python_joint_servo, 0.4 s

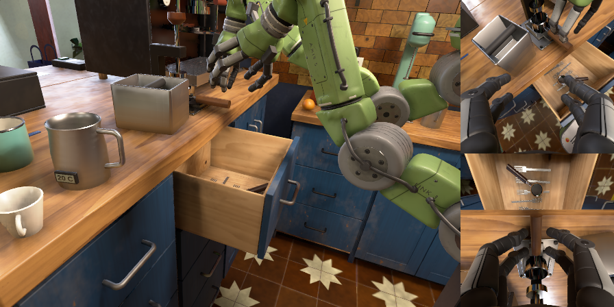R joints 8 55 57 16 110 162 18, 667 -268 419, 17 1 -99, 11 99 3, 28, tips 18 -22 146, 18 23 147, -18 21 147, -18 -23 146. L joints -27 29 66 59 124 147 -171, 593 -80 482, 55 -35 -76, -71 -68 -20, 86, tips 18 51 147, 18 -51 146, -18 -51 147, -18 51 147. Torso joints 739. Camera 453 549 618, 19 -87 -46, -97 -24 6
right.servo_j([0.134, 0.952, 0.996, 0.274, 1.923, 2.823, 0.315])
right.gripper.move(0.028)
right.move_thumb(0.018, -0.022, 0.146)
right.move_index(0.018, 0.023, 0.147)
right.move_middle(-0.018, 0.021, 0.147)
right.move_ring(-0.018, -0.023, 0.146)
left.servo_j([-0.472, 0.504, 1.149, 1.024, 2.165, 2.573, -2.976])
left.gripper.move(0.086)
left.move_thumb(0.018, 0.051, 0.147)
left.move_index(0.018, -0.051, 0.146)
left.move_middle(-0.018, -0.051, 0.147)
left.move_ring(-0.018, 0.051, 0.147)
torso.move(0.739)

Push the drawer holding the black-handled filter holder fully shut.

right.servo_j([0.083, 0.339, 1.503, 0.566, 1.836, 2.798, 0.311])
right.gripper.move(0.012)
right.move_thumb(0.018, -0.013, 0.146)
right.move_index(0.018, 0.014, 0.147)
right.move_middle(-0.018, 0.012, 0.147)
right.move_ring(-0.018, -0.017, 0.146)
left.servo_j([-0.472, 0.503, 1.147, 1.026, 2.166, 2.572, -2.975])
left.move_index(0.018, -0.052, 0.147)
left.move_ring(-0.018, 0.052, 0.147)
